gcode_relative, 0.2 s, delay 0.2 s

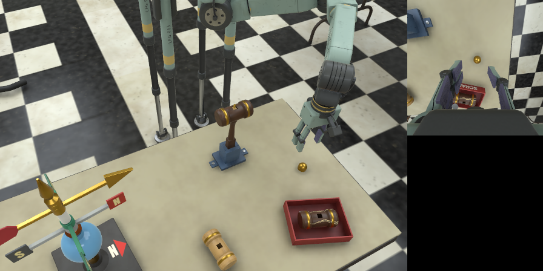R 731 30 875, -1 0 -100, 17 99 0, 54. Base. Camera 1127 -529 1657, -55 30 -78, 46 89 1

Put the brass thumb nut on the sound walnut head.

G91 G1 X1.3 Y0.4 Z-14.3 A0.1 B-0.1 C1.5 S51.0
